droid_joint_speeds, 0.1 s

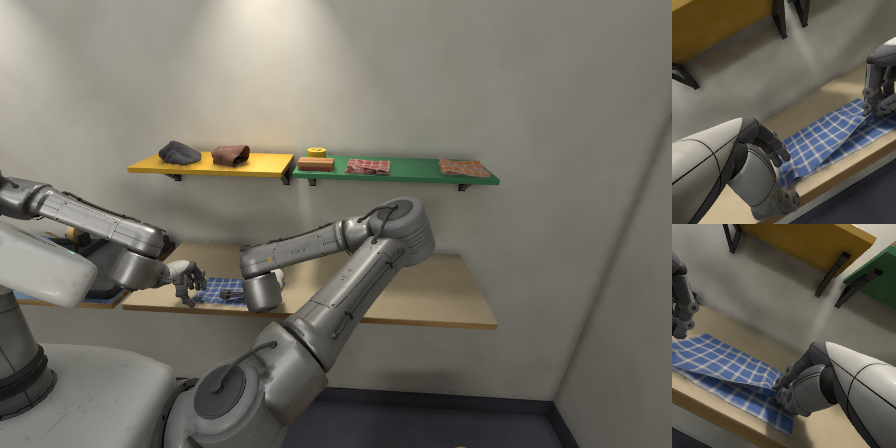R joints 102 64 -99 132 -148 68 -64, 587 -132 26, 38 17 -91, 93 -4 38, 0, tips 19 54 132, 28 59 137, 6 47 131, -12 51 132. L joints 111 53 -100 125 -130 65 -67, 565 57 37, 22 -14 -96, -97 2 -22, 41, tips 14 -22 134, 25 -80 135, 7 -80 135, -11 -80 131. Torso joints 525. Base. Camera -194 -364 622, 91 4 -42, 5 -100 2

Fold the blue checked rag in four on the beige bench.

[0.00, 0.00, 0.00, 0.00, 0.00, 0.00, 0.00, 1.00, 0.000, 0.000, 0.000, 0.000, 0.000, 0.000, 0.000, 0.000, 0.000, 0.000, 0.000, 0.000, 0.03, 0.12, -0.01, 0.05, 0.02, -0.07, -0.08, 0.60, 0.000, 0.000, 0.000, 0.000, 0.000, 0.000, 0.000, 0.000, 0.000, 0.000, 0.000, 0.000, 0.000, 0.000, 0.000, 0.00]
